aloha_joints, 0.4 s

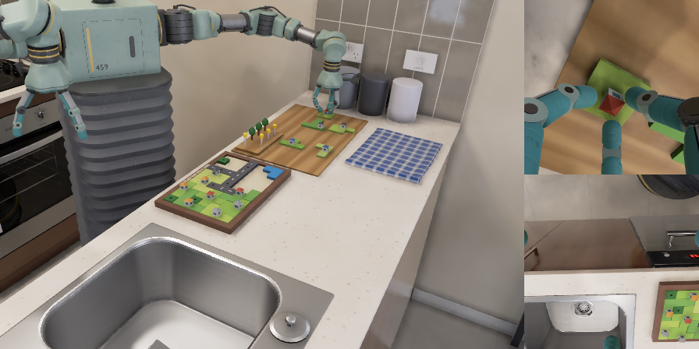R joints 100 47 -78 115 -123 131 112, 424 -222 234, 0 0 -100, 0 100 0, 142, tips 0 -82 147, 71 41 147, -71 41 147. L joints 100 106 -108 77 -120 97 -57, 196 735 37, 0 0 -100, 100 3 0, 28, tips 0 22 146, 20 -11 147, -19 -11 146. Torso joints 416. Base. Camera 1512 -333 694, -74 45 -49, 50 87 5
[1.748, 1.857, -1.888, 1.345, -2.101, 1.696, -0.989, 0.20, 0.000, 0.022, 0.146, 0.020, -0.011, 0.147, -0.019, -0.011, 0.146, 1.750, 0.828, -1.366, 2.010, -2.147, 2.293, 1.961, 1.00, 0.000, -0.082, 0.147, 0.071, 0.041, 0.147, -0.071, 0.041, 0.147, 0.416, 0.000, 0.000, 0.000]

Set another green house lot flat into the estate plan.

[1.754, 1.854, -1.915, 1.339, -2.084, 1.668, -0.978, 0.12, 0.000, 0.016, 0.147, 0.014, -0.008, 0.146, -0.015, -0.009, 0.146, 1.750, 0.828, -1.366, 2.010, -2.147, 2.293, 1.961, 1.00, 0.000, -0.082, 0.147, 0.071, 0.041, 0.147, -0.071, 0.041, 0.147, 0.417, 0.000, 0.000, 0.000]
